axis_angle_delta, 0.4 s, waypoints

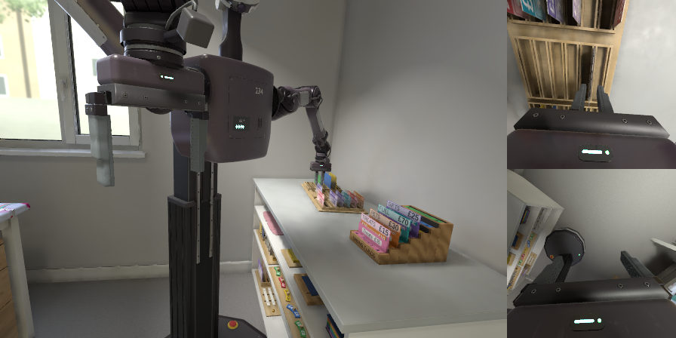R 319 -382 1135, 0 0 -100, 0 -100 0, 110. L 11 781 861, 0 0 -100, -78 -63 0, 20. Base. Camera 605 -542 1198, -62 76 -19, 77 64 4

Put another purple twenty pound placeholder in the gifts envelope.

right position: 0.0 0.0 0.0; rotation: 0.75 -0.65 0.09 0.1
left position: 0.0 0.0 -0.1; rotation: -0.96 0.29 -0.03 0.4; gripper: 0.0
base: 0.0 0.0 0.1
